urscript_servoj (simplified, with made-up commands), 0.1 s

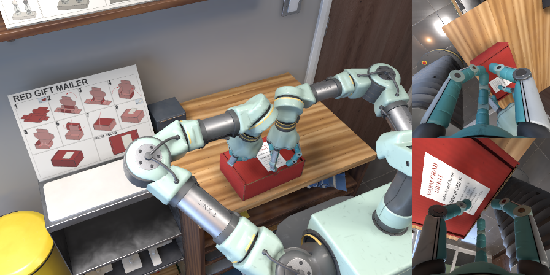R joints 106 17 -93 106 -107 106 51, 421 -16 106, -3 0 -100, -100 -6 3, 42, tips 0 -29 147, 25 15 147, -25 14 147. L joints 121 38 -92 127 -113 109 57, 412 144 196, 31 2 -95, 95 5 31, 9, tips 0 25 147, 6 4 144, -4 4 142. Torso joints 286. Base. Camera -223 509 981, 66 -28 -69, -40 -92 -1
right: servoj([1.8487, 0.2935, -1.6209, 1.8433, -1.8684, 1.8526, 0.8924])
right: rq_move(179)
right: set_thumb([0.000, -0.029, 0.147])
right: set_index([0.025, 0.015, 0.147])
right: set_middle([-0.025, 0.014, 0.147])
left: servoj([2.1203, 0.6580, -1.6004, 2.2187, -1.9714, 1.9085, 0.9955])
left: rq_move(238)
left: set_thumb([0.000, 0.025, 0.147])
left: set_index([0.006, 0.004, 0.144])
left: set_middle([-0.004, 0.004, 0.142])
set_torso([0.286])
set_base([0.000, 0.000, 0.0000])

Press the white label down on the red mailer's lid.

right: servoj([1.8126, 0.2842, -1.6329, 1.7833, -1.8135, 1.8748, 0.8282])
left: servoj([2.1191, 0.6577, -1.6019, 2.2164, -1.9724, 1.9079, 0.9941])
left: rq_move(220)
left: set_index([-0.013, 0.007, 0.132])
left: set_middle([0.011, 0.007, 0.132])
set_base([0.000, 0.000, 0.0004])
